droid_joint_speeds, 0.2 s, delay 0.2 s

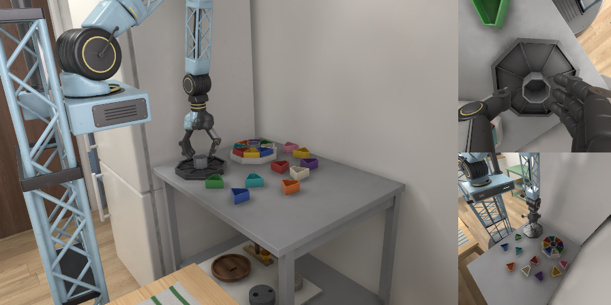R joints -14 49 13 131 -78 8 -39, 456 201 78, -3 2 -100, -77 64 3, 65, tips 0 -44 176, 30 42 178, 0 44 178, -30 42 178. Torso joints 671. Camera -128 -1081 579, 46 82 -34, 86 -50 -6

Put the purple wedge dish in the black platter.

[0.00, -0.01, 0.00, 0.01, 0.00, 0.00, 0.00, 0.58, 0.000, 0.000, 0.000, 0.000, 0.000, 0.000, 0.000, 0.000, 0.000, 0.000, 0.000, 0.000, 0.001]
